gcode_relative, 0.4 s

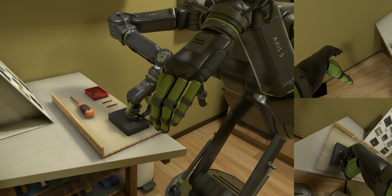R 413 -102 33, 0 0 -100, 98 -20 0, 4, tips 18 33 106, 18 60 108, 7 43 74, -10 39 65, -21 39 59. L 558 226 265, 0 0 -100, -100 0 0, 96, tips 15 12 123, 21 -106 124, 4 -106 125, -13 -107 122, -28 -104 102. Base. Camera 833 482 470, -55 -71 -44, -80 60 2

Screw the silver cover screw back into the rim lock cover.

T1 G91 G1 X1.6 Y0.2 Z-1.2 A0.3 B0.1 C30.0 S3.8
T1 M100 (ring) 0.0 1.0 0.6
T2 G91 G1 X-0.3 Y-0.5 Z0.2
